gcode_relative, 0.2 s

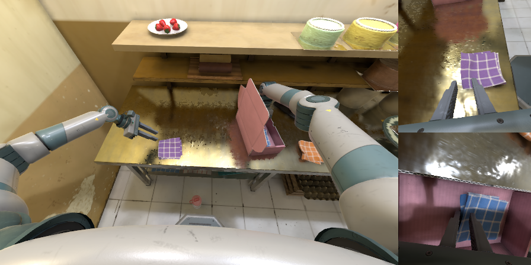R 689 -333 29, -32 -4 -95, -93 -15 32, 22. L 581 276 75, 12 -61 -78, -98 -19 0, 34. Base. Head 3 54. Camera 130 5 760, 58 3 -81, 5 -100 0

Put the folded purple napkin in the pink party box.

T1 G91 G1 X7.7 Y1.4 Z4.4 A0.1 B0.1 C0.0 S23.4
